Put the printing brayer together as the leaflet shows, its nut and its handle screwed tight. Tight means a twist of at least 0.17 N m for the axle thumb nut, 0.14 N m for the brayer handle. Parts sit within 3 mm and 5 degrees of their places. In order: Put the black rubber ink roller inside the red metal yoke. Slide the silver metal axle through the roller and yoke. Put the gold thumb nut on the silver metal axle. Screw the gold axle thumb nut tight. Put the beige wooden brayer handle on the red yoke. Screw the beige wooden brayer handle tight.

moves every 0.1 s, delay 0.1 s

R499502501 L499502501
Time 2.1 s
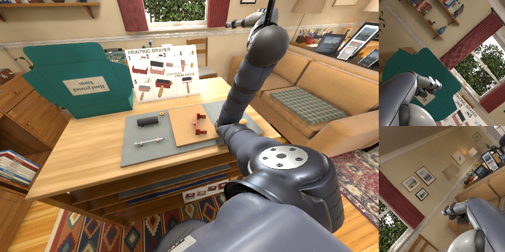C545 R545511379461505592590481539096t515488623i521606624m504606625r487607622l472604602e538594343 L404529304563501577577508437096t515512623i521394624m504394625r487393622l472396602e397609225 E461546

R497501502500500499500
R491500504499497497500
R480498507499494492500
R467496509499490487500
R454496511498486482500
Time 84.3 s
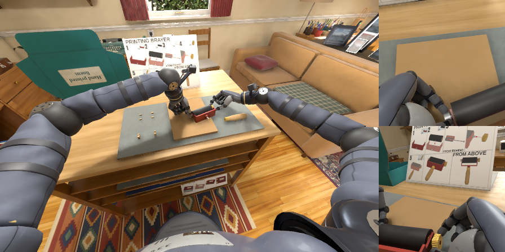C548 R531601375428565476457487589008t515531624i515565625m507543571r491540563l479539557e617568300 L501601360549586488548462421002t516466624i516443624m507455563r489457556l478458551e418556309 E492549

R498502506471500484500t502514496i502486496m500500497r500500497l500500498e479474525 L504505495540500522500e521486507
R498503506471500484500t502515495i502485495m500500497l500500498e475475525 L504506495540500523500e532488509
R498503505474500486500t502513496i502487496m500500497r499500497l500501498 L503507496536500521500
R499504505478500489500t501512497i501489497m500500497l500501498 L502507498530500517500
R499503504486500492500m500501498r500501498l500501498 L501506500520500511500
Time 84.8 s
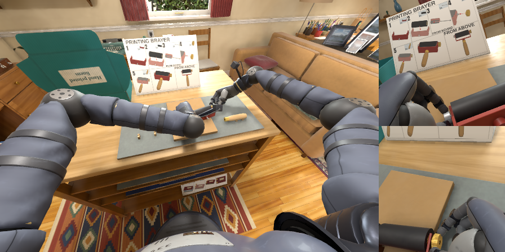C548 R531601375446560441462545581008t515531624i516565625m507543566r490540559l479540553e602557315 L502601359513584553546543422002t516466624i516442624m507455563r489457556l478458551e430550312 E492549

R499502503494500496500t501512497m500501498 L500505502509499505500
Rt501512496i501490497r500501499l500501499
Rt501510497i501491498m500501499r499501499
R499502502500499500500t501509497i501492498
Rr500502499 L499504503500500500500
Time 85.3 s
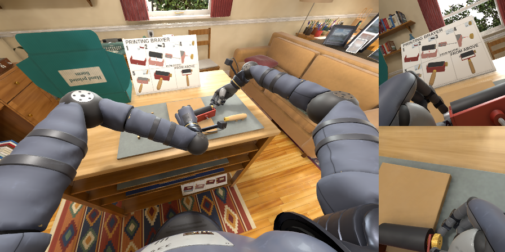C548 R531601375450556434466558574009t515531624i515565625m507545563r490541556l478541551e596556319 L502601359505573568541560432002t516466624i516442624m507455563r489457556l478458551e436552313 E492549

hold
Ri501490497
Rt502511497i502489497
R500503503
R499503504t502513497i502488497
Rt501513496
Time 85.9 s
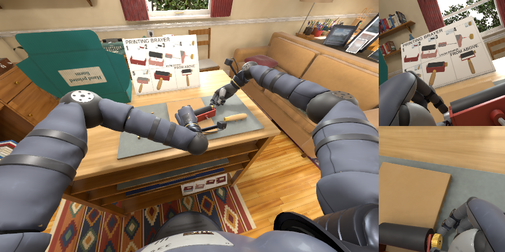C548 R531601375450556434466557574009t515531624i516565625m507545563r490543556l478542551e596556319 L502601359505573568541561432002t516466624i516442624m507455563r489457556l478458551e436552313 E492549

Rt501514496i501487496
Rt502513497i502488497
Rt502512497i502489497
R500503503500500500500t501508498i501492498 L499504503498500500500
R500502502504500503500t500503499i500497499 L498503504493500497500
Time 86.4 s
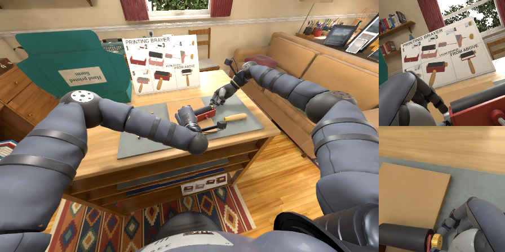C548 R531601376450556434466557574009t515531624i516565625m507545563r490543556l478542551e596556319 L502601359505573568541560432002t516466624i516442624m507455563r489457556l478458551e436552313 E492549

R501502500510500506500t500499500i500501500 L498502505485499492500
R501502499519500509500t500498500i500502500 L497502507474499486500
R502501499525500512500t500497500i500503500 L496503508465500481500
R502501499528500515500 L495504509460500478500e468497493
R502502499528500515500i500501500 L495505509459500477500e475498493
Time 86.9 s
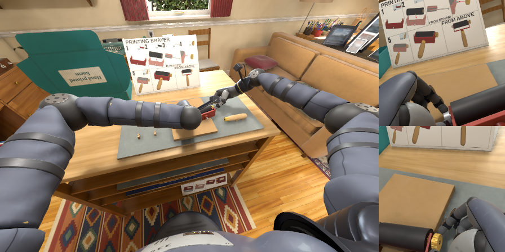C548 R531601375441565453458525587014t515528624i515568625m507545563r490543556l478542551e607560311 L502601360525592532551516415002t516465624i516442624m507455563r489457556l478458551e425553311 E492549

R502503499528500515500t500498500i500499500m500499502r500499502l500499501 L496506508459500477500
R501503499527500515500t500502500i500497500m500498512r500497510l501497508 L497506508460500477500
R501503500523500513500t500503500i500496500 L498506506466501480500
R502504500517500509500i500496500e510516481 L499506504475501486500t501485495
R501503501505501503500t500504499i500497499m499501502e506501492 L500504501492500495500
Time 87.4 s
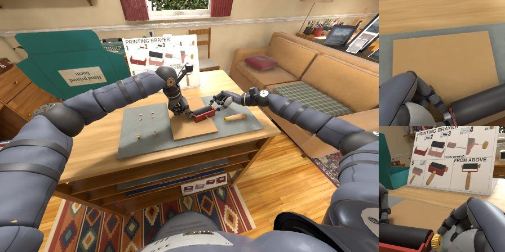C548 R531601375424564485459471586011t515528624i515566625m507543573r490540565l479539558e618572297 L501601360559576471542441431002t516466624i516442624m507455563r489457556l478458551e419558309 E492549

R499502502493500497500t501510497i502491497m500500498r500501498l500501498 L502502499509500505500
R498501503482500492500t501516495i502486495m500500497r500500497l501500497 L502501497524500514500
R498501505474500488500m500500497r500500497l501500497 L503501496534500520500
R499501506471500485500t503515495i502486496m500500497r500500497l501501498 L504502494539500523500e506477503
R499502506471500484500m500500497r500500497l500500498 L504504495540500523500e519481506
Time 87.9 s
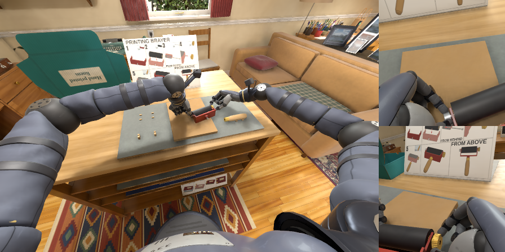C548 R531602375432566468457499590008t514530624i515564624m506543571r490540562l479539556e616567302 L501601360542591501550478416002t516466624i516442624m507455563r489457556l478458551e418555309 E492549

R499503506472500485500m500500497r500500497l500500498 L504506495539500523500e528488507
R498503506473500485500m500500497r500500497l500500498e474482524 L503507496538500522500e536494508
R498502506476500487500e474481521 L503507498533500519500e536499507
R498502505482500490500t501511497i501489497m500500498l500500499 L502507499525500513500e529502505
R499503503494500497500t500504499i500496499m500500501r500500501e498496501 L500505501508500504500e511500501
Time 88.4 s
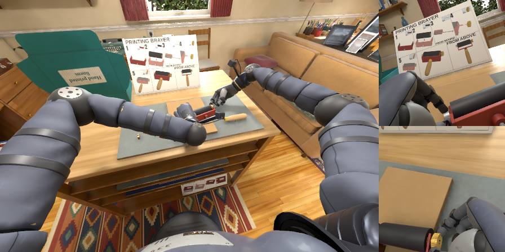C548 R531602375448558437464552577008t516531623i516565625m507543567r490540558l479540553e600557316 L502601359509579561543552427002t516465624i516441625m507455563r489457556l478458551e432549313 E492549

R500501502507499504500t500499500i500501500l500500501 L499503504491499495500
R502502500518499509500t500498500i500502500 L497502506475499487500
R501500499526500513500 L496502508464500481500
R501501498528500514500t500499500 L495503508460500478500
R502502498529500515500 L495505508460500478500e474504493
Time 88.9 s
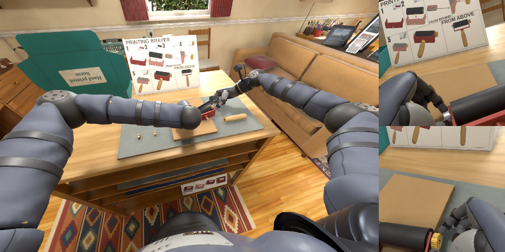C548 R531602375441565453458525587012t516529624i515567625m507543568r490540560l479540554e607560311 L502601360525592531551515415002t516465624i516441625m507455563r489457556l478458551e425551311 E492549

R502503499529500516500 L496506508459500477500e482508494
R502503499527500515500t499498501i499498501m500500506r500500506l500499506 L496507508460500477500e490516496
R501503500523501513500 L497507507466501480500e497517498
R501504500517501509500t499500500i500501500l500500504 L498506505475501485500e502514500
R501503501505500503500t500508499i501494499 L500504502492500495500e499502500
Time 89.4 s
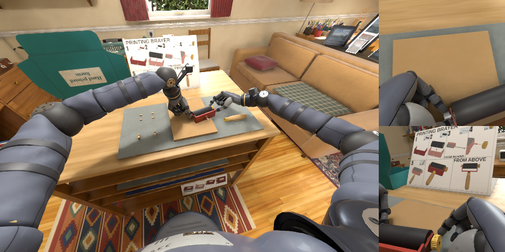C548 R531602375424563485459471587013t515526625i515566626m507543573r491540565l478538559e618571297 L501601360559575471542441431002t516465624i516442624m507455563r489457556l478458551e418557309 E492549

R500501502493500497500t501513497i502489497m500500497r500500498l501501498 L502502499509500506500
R498500504482500492500t502518495i502484495r500500497l501500497 L503501496524500515500
R498501505475500488500m500500497l501500497e493469518 L503501495534500520500
R499502505472500485500t503514496i502488496m500500497r500500497l501500497 L504502494539500522500
R499502506471500484500i502490497m500500497r500500497 L504504494540500523500
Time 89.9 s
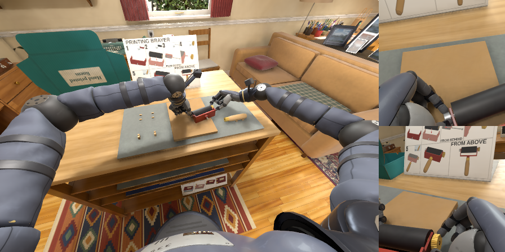C548 R531602375432566468457499590009t514530624i515563625m507543570r491540563l479539556e616566302 L501601360542591501550478416002t516465624i516443624m507455563r489457556l478458551e418553309 E492549

R498502506471500485500t503512497m500500497l500500498 L504506495539500523500
R498503506472500485500i501491497m500500497r499500497l500500498 L503507496538500522500e536495508
R498503506476500487500t502511497m500500497l500500498 L503508497533500518500e537498507
R498502505483500491500t502508498i501493498r500500498 L502507499525500514500e531501504
R499502503495500497500t500503500i500497500m500500501r500500501l500500501e499494501 L500506502508500505500e512500501
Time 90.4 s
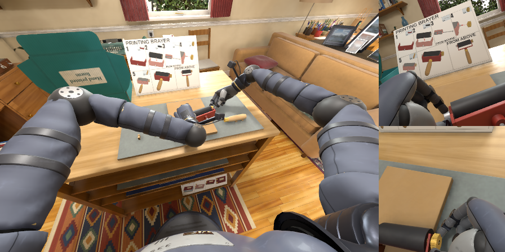C548 R531603375448558437464552577009t515530624i516564625m507543565r490540558l479539553e600558316 L502602358509579561544552427001t516465624i516442624m507455563r489457556l478458551e432550313 E492549

R501502501507499503500t500499500i500501500m500500502 L499504504491499495500t499487496e491498499
R501500501518499509500t500498500i500502500 L497503507475499486500e474497496
R501502499525500513500t500497500i501502500r500500501 L496503508464500481500e464499493
R502502499528500514500 L495504508460500478500e465505492
R502501499529500515500t500498500m500500501 L495505508459500477500e471509492
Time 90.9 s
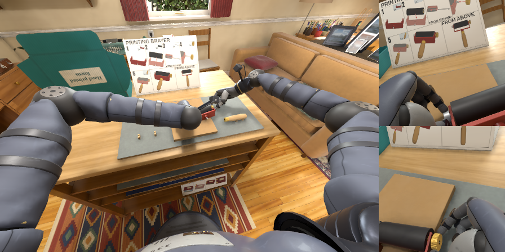C548 R531602375441565453458526587013t515527624i516567625m507543567r490540560l479539554e607559312 L502601360525591532551516415000t515464624i516441625m507455563r489457556l478458551e426548312 E492549

R501502499529500516500t500498500i499500500m500500504r500500502l500500502 L495507508459500477500
R502504498527500515500t501502500i499497500m499500507r500500506l500500505 L496508508460501478500
R502503500523501512500t501505499i500498499 L498508507466501481500
R502504500517501509500t501511498i501493498m500500501r500501501l501500501 L499507504475501485500
R501503501505500504500t500502500i500498500m500500501r500501501l500500501 L500505501491500495500t501486494i502513495
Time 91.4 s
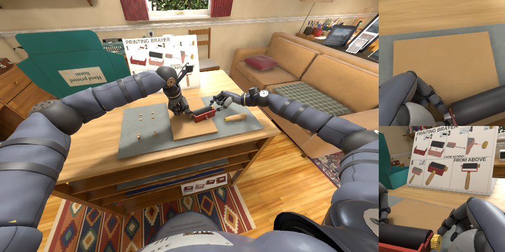C548 R531602375424564485459471587011t515528624i516565625m506543574r490540566l478539559e618571297 L501601361559576472542442431001t515465624i516443624m507455563r489457556l478458551e418556309 E492549

R499502503493500498500t500507499i500492499m500500499r500501499l500500499e502494500 L502503498508500505500
R498501504482500491500t500512496i501486496m500500497r500500497l500500498 L503501496524500514500t501487496i501509497
R498501504474500487500t501516495i502485495 L504501495534500520500
R499502505472500485500i502486496m500500497l501501497 L504503494539500523500e509476503
R499503506471500485500t503514497i502488497m500500497r500500497 L504505494540500523500e518478505
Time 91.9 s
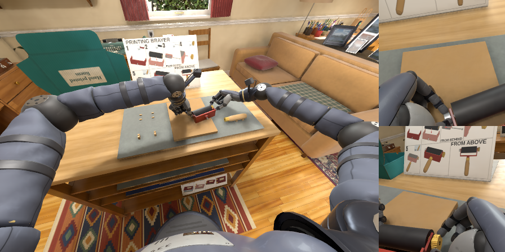C548 R531601375432566468457499590008t514530624i515563625m506543570r491540562l479539556e616567301 L501601360542591501550477417001t516465624i516442624m507455563r489457556l478458551e418553309 E492549

R498503506471500485500m500500497l501501498 L504507495539500523500i502511496
R498503506472500485500t502512497i502488497m500500497r500500497l500500498 L503508496538500522500
R498503506476500487500t501510497i501490497m500500497r499500497l500500498 L503508498533500519500e539499507
R498503505482500490500t501507498i501493498m500500497l500500498 L502508499526500514500e534501505
R499503504490499494500t500505499i500495499m500501498r499501499l500501499 L501506501515500508500
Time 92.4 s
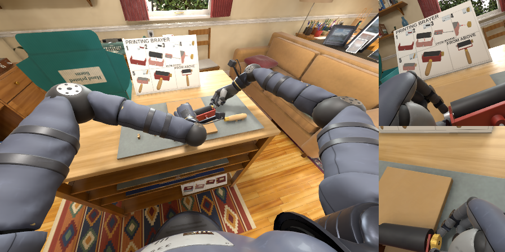C548 R531602375448558437464552577009t515530624i515564625m507543566r490540558l479540553e601559316 L502601359509579561544552427001t516464624i516442625m507455563r489457556l478458551e433547313 E492549

Rt500504499i500496499m500501500r500502500 Lt500490496i502513495
Rm500501502r500502501l500500501
Rt501504499i501497499m500500503r500501502l501499502 L499504503
Rt501503499r500500502
R500502502502500501500t500502500i500498500m500500501r500500501 L498504504497499499500
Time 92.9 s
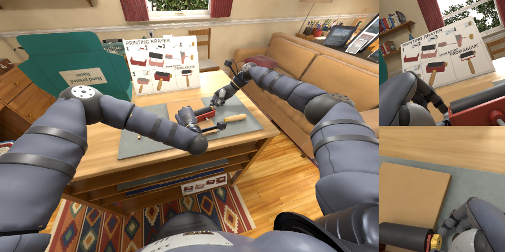C548 R531603375451556434466558574010t515529624i515565625m507544567r490542559l479540554e596558319 L502602359506573568541560432000t516464623i516441625m507455563r489457556l478458551e438549313 E492549

R500502501506501504500t499500500i500499500m500500498r500500499l500501499 L498503505490499495500
R501501500513502507500t500499500i500501500l500500499 L497503506481500490500
R501501499521501511500t500497500i500502500l500500499 L496503508470500484500e466495494
R501501498527500513500t500496500i500503500r500500499l500500499e541511467 L495504508462500480500e462498493
R502502499529500514500t500497500 L495505508459500478500e467504492
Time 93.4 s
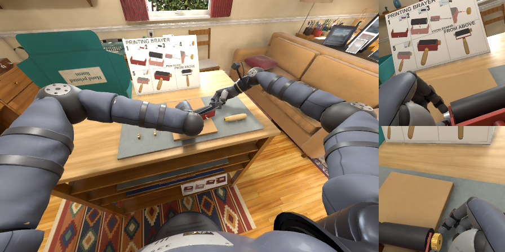C548 R531601375442564450461532586013t515527625i515567625m507544565r490542559l479540553e605559313 L502600360520589540550526417001t516464623i516442624m507455563r489457556l478458551e429546312 E492549

R502501499529500515500t500498500i500501500m500500501 L495506508459500477500
R501504498528500515500m500500504r500500502l500500502 L496507508459500477500
R502503499526500514500t500502500i500499500m499500509r500498508l501498507 L497507508462501478500
R502504500521500511500t501507499i501494499m499500507r500499507l501499506 L498507506469501482500
R501504501512500507500t501513497i501489497m500500502r500500502l501500502 L499506503481500489500i501511496
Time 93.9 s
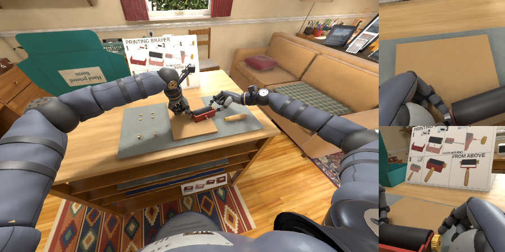C548 R531601374425564484459475588015t515526625i515568625m506544571r490540563l479539557e618571297 L501601361556579476544447428002t516465623i516443624m507455563r489457556l478458551e418554309 E492549

R500503502500500501500t502518495i502483495m500500497r500500497l500500497 L501504500498500499500
R499501503488500495500r500500497l501500497 L503502498515500509500
R498501504478500490500m500500497r500500497l500500498e497470515 L503501496529500517500e495476499
R498501505473500487500m500500497r500500497l501501498 L504502494537500521500e503473501
R499502506471501485500t503516495m500500497l500500498 L504504494539500523500e512477503
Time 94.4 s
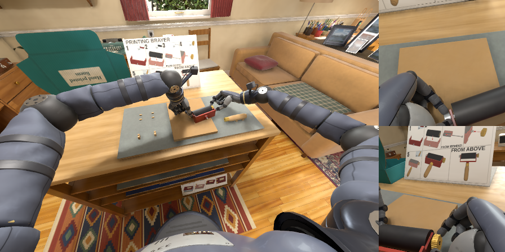C548 R531601375429566473458492591009t514530624i516563624m506544569r490541561l479540555e617569299 L501601360547588493549468419002t516466623i516443624m507455563r489457556l478458551e418552309 E492549

R499503506471501485500m500500497r500501497l500501498 L504505494539500523500e523484506
R498503506471500485500t503513496i502490497m500500497l500500498 L504507495539500523500e534490508
R498503506473499486500t503515496i502488497m500500497r500501498l500501498 L503508497537500521500e540496508
R499503506478500488500t502513496i501489497m500501498r499501498 L502508498531500517500
R499503505487500493500t501507498i501494498r500500499 L501507500518500510500
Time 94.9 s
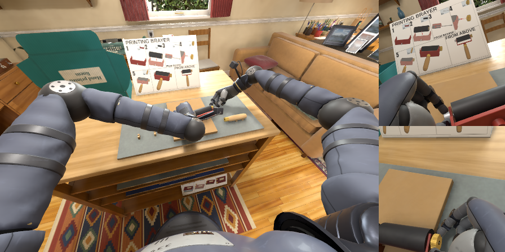C548 R531602375446559440464549580009t515530624i516564625m506544564r490541557l479541552e603558314 L502601359511581557545547424001t516465623i516443624m507455563r489457556l478458551e431545312 E492549

R499502503500499500500t499500500i500499500m500500501r500500501l500500501 L500505503501500501500
R500501501512499506500t499499500i500501500 L498504505484499492500
R501501499522500510500t500498500i500502500 L496503507470499484500e469497495
R502501499527500513500m500500501 L495503509462500480500e462496492
R502501499528500515500 L495505509460500478500e467504492
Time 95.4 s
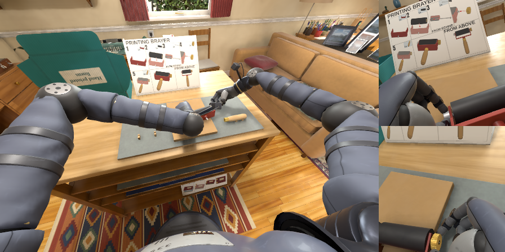C548 R531602375442564450461532586012t515528624i516566625m506544565r490542558l478541553e605560313 L502601360520590540550526417001t515464623i516441624m507455563r489457556l478458551e429546312 E492549

R501502499528500515500 L496506508459500477500e474511493
R501502499529500515500 L496507508459500477500
R502504499527500513500t500502501i499498501m500499509r500499508l501498507 L496507507462500478500
R502504500522500511500 L498507506468501482500
R501503500513500507500t500502500i499497500m500500507 L499506503481501489500
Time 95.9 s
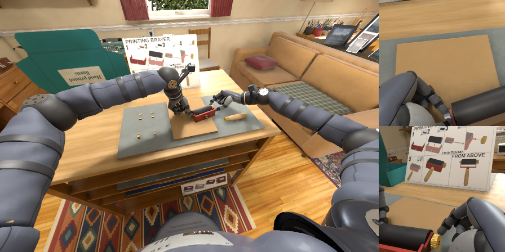C548 R531601374425565484459475588012t515528625i515566625m506543570r490540562l479539556e618570297 L501600361556579476544447428001t516465623i516443624m507455563r489457556l478458551e418552309 E492549

R500502501500501501500t500505499i500497499e505494495 L501504500499500499500
R499501503488500495500t500509498i501493498m500500497r500500497l500501498 L502502498515500509500
R498501504478500490500i501494498l501500497 L503501496529500517500
R498502505472500487500t501508498m500500497 L504502494537500521500
R499502506471500486500t503507498m500500497r500500497l500500497 L504504494539500523500e513475503
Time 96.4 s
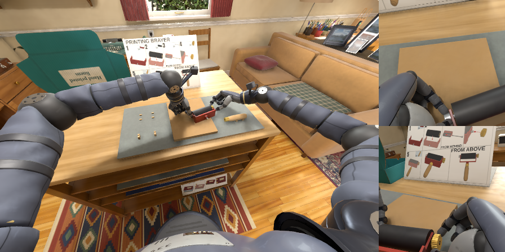C548 R531601375430566474459492591009t513530625i515564625m507543571r490541563l479539557e617568299 L501601360546588493549468419001t516466623i516443624m507455563r489457556l478458551e418551309 E492549

R499503506471500485500t503508498i501494499m500500497 L504506495539500523500t500493498i501506498m500500501r500500501
R499503506471500485500t503509497i501492498m500500497r500500497l500500498 L504507495539500523500t499496499i501503499m500500503r500501502l501501502
R498503506473500486500t502511497i501490498m500500497r500500497l501501498e474481523 L503508496537500521500e541498508
R498503506478500488500m500500497l501501498 L502508499531500517500m500501503r500501503l501501503
R498502505485500492500i501489497m500500497r500501498l500501498 L502506500522500512500e527509504
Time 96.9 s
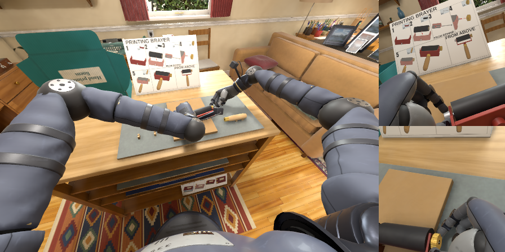C548 R531602375446559440464548580008t515531624i515565625m507543567r491540559l479540554e603558314 L502601359511582557545547424002t516465623i516441625m507456566r490458558l479459553e432544312 E492549

R499502503493500496500i501490497r499501498 L501505501t499497500i500506498m500500502
Rt501509498i501492498m500501498l500501499 Lt499498500
Rt501508498i501493498r499501499l500501499 Li501507498
Rm500501499r500501499 Lm500500501
Rt501506499i501494499
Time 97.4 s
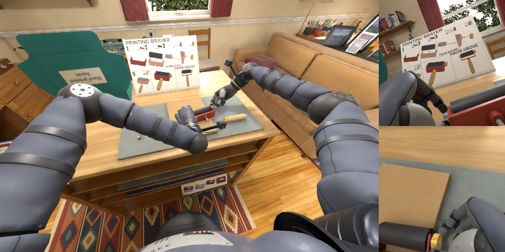C548 R531602375449556435467558575009t515530624i515565625m507544563r490542557l479541552e597557318 L502602359505573568541560432001t515464623i516440625m507456568r490458560l479459555e438547313 E492549

R500502502504500502500t500503500i500497500
R500502501510501505500t500499500i500501500r500499500
R501502499524501512500t500498500i500502500
R502501497540500520500t500497500i500503500
R503500495544500522500
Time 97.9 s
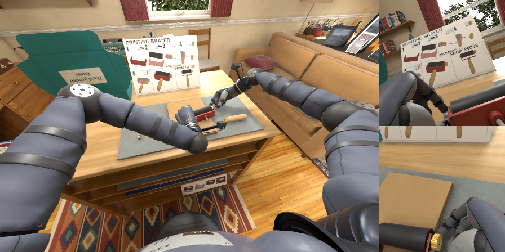C548 R531602375441564451462531587013t514528625i515567625m507545563r490541557l478541551e606559312 L502602359505573568541560432002t515464623i516440625m507456568r490458560l479459555e438547313 E492549

R502502496540500519500i500501500
R501503498533500516500t501503500i500496500m499499511r500499510l500498508 L499504502500500500500
R501504500521501511500t501507499i501495499r500499509e512520478
R501504502509501505500t502513497i502489497m500500506r500500505l500499504
R500502503497500499500m500500497r500500497l501501498
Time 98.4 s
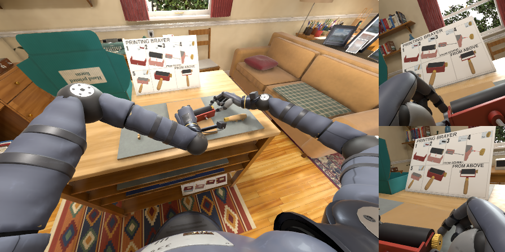C548 R531601374422562490462467586010t515530625i515566625m506543573r490540565l478539558e619573295 L502601359505573568541561432002t515465623i516440625m507456568r490458560l479459555e438547313 E492549

R498502504486500494500t500506499i500494499m500500497r500500497 Lt501498499r500500501l500501501
R497502505475500489500t500506498m500500497r500500497l501501498
R498502506466500484500t501507498i500494499m500500497r500500497l500500498
R498503507460500480500t503509498i501492498l500500498
R498504508455500478500m500500497r500501497l500500498e459470541
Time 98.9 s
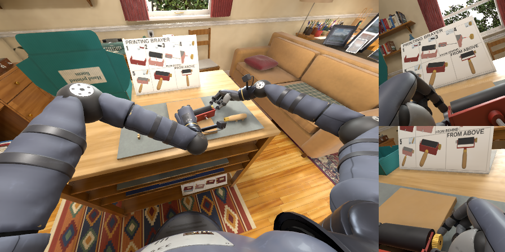C548 R531601375435566463460511591009t514530624i515565625m506543567r490540560l479540554e615564303 L502601359505573568541561432002t516464623i516440625m507456568r490459561l478460556e438547313 E492549

R498503507462500481500t501506499i501495499m500500499r500500499
R499501504485500491500t500501500i500499500m500500501r500500501l500500501
R501502500510500504500t500499500i500502500m500500502
R503501497533499516500t500497500i500503500
R503501496544499521500i500503500
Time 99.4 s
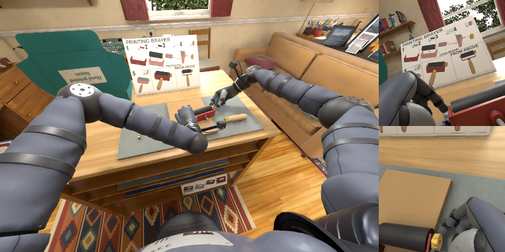C548 R531602375443562446463540584011t514529625i515567625m506543567r490540560l478540554e603557314 L502601359505573568541560432002t516465623i516440625m507456568r490458561l478460556e438547313 E492549

R502500496543500521500e542525453
R501501497538500519500t501500500i499500500m500500504r500500503l501499503e529528459
R501503499528501513500t501503500i500495500m500500507r500500506l501499505
R502503501515501507500
R500502502503501502500i500499500
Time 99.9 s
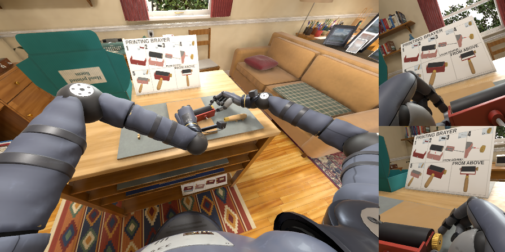C548 R531602374423563489461468587012t515528625i515567626m506543573r490540564l479539558e619572296 L502601359505573568541561432002t516465623i516440625m507456568r490458561l478460556e438547313 E492549

R499502503492500497500t501507498i501495498m500501500r499500500
R498501504480500492500t501510497i501492498m500500497r500500497l500500497
R497501505470500486500t501508498i501493498
R497502507463500482500t502511497i501490497m500500497r500500497
R497503508458500479500t503514496i502486496m500500497r500500497l501500498e467467537
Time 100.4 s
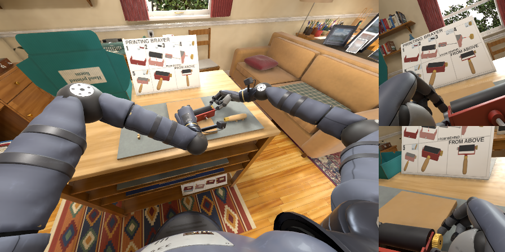C548 R531601375432566468459503591009t514531624i516566625m506543572r490540563l479539557e616565301 L502601359505573568541561432002t516465623i516440625m507456568r490458561l478460556e438547313 E492549

R498505508455500478500t503516495i502485496m500500497l501501498e453472542
R499503506469500484500m500500497r500500497l501501498
R499502503488500493500m500500497r500500497l500500498 Li501508497r500500499l501499499
Rt502514496i501488497m500500497l500500498 Lt501497500i501509497m500500499
Rt501508498i500494498m500500497r500501497l500500498 Lt501495500i501511497
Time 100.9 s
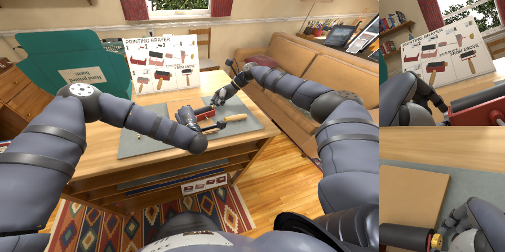C548 R531602375448556435468557575008t515531624i516565625m507544567r490540559l479540554e598555318 L502601359505573568541560432002t516465623i516440625m507456568r490458561l479460555e438547313 E492549

Rt501505499i500496499r500501499 Lt501494499i501511497m500500498r500500498l500500499
Ri500497499m500501499r499502500l500501499 Lt501493498i501512496
Ri500496499m500501500l500501500 Lt501492497i502514495m500500498l500500498
Rt501505499m500500501l500501501 Lr500499498l500499498
R500502502503500501500t500502500i500498500l500500501
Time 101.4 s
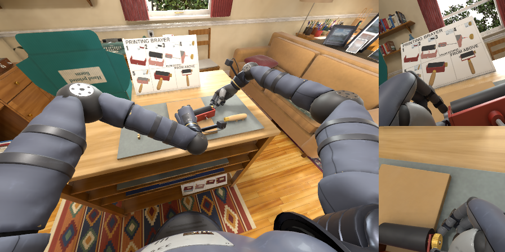C548 R531601375448556435468557575010t515530624i515566625m507544565r490542558l479541552e598555318 L502601359505573568541561432001t515464623i516441625m507456566r490459559l478460553e438547313 E492549

R500501502508500504500t500499500i501500500m500499500r501499500l500499500
R501501500523500511500t500498500i500502500
R502502497540500519500t500497500i500503500 Lt502491498m500499499
R503501495544500522500e549523452
R502500496538500520500i500499500
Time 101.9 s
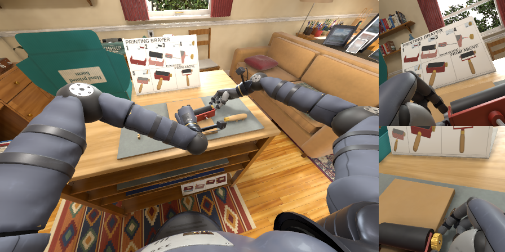C548 R531602375436567462460513591014t514527624i515568625m507543565r491541558l478540552e610560308 L502601359505573568541561432001t515464624i516441625m507455565r490458558l478459552e438547313 E492549

R501502498533501516500t501503500i500497500m499500510r499499508l501499507
R501504500523501511500i500496500
R501503502511501506500t502502500i500499500
R500502503499500500500t501506499i500495499m500501501r500501501l500500501
R498502503489500495500t501511497i501490497m500500497r500500497l500500498
